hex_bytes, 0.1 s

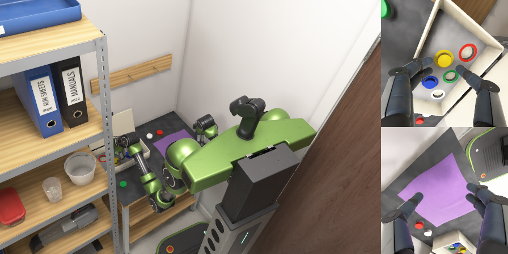R 242 1439 1265, 0 100 0, 13 0 -99, 84, tips 0 -51 146, 12 50 147, -12 50 147. L -226 1470 1113, -13 99 7, -87 -15 47, 43, tips 0 30 145, 12 -30 146, -12 -30 147. Camera 2295, 10 72 68, 99 -14 0

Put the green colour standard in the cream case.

80080080080080080054B80080080080080080080080080089E7427DD83E816725A6B800800800800800800800800800
